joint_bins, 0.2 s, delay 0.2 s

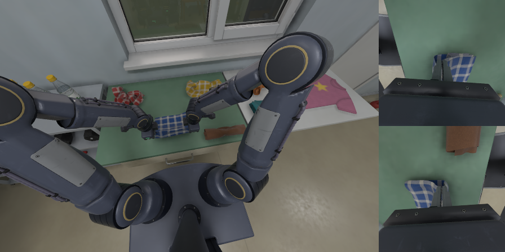R joints -23 30 1 126 -47 29 -26, 375 -80 817, 19 5 -98, -98 0 -19, 2. L joints -15 25 1 128 -46 28 -35, 377 125 817, 19 -5 -98, 98 -1 19, 3. Torso joints 435. Base. Head -10 60. Camera 38 -12 1432, 49 -9 -87, -18 -98 0

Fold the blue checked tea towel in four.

110 134 111 137 106 114 157 0 106 133 105 139 96 110 165 2 128 128 128 128 128 128
